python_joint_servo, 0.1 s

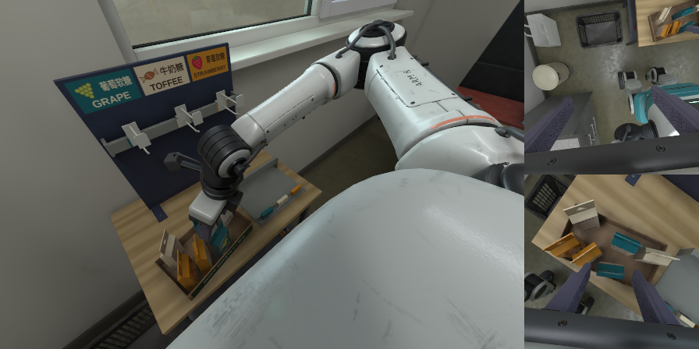R joints 101 47 -112 130 -107 67 62, 391 -140 180, 24 12 -97, 43 -90 0, 68. L joints 8 147 35 90 -24 115 -148, 257 270 626, 0 0 -100, 0 -100 0, 128. Torso joints 391. Base. Head -44 47. Camera 128 -55 620, 50 -47 -73, -69 -72 0
right.servo_j([1.765, 0.814, -1.958, 2.274, -1.869, 1.161, 1.078])
right.gripper.move(0.068)
left.servo_j([0.144, 2.559, 0.606, 1.572, -0.416, 2.010, -2.586])
left.gripper.move(0.128)
torso.move(0.391)
base.move(0.000, 0.000, 0.000)
head.move(-0.760, 0.816)

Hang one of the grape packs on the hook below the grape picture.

right.servo_j([1.761, 0.810, -1.959, 2.272, -1.874, 1.161, 1.084])
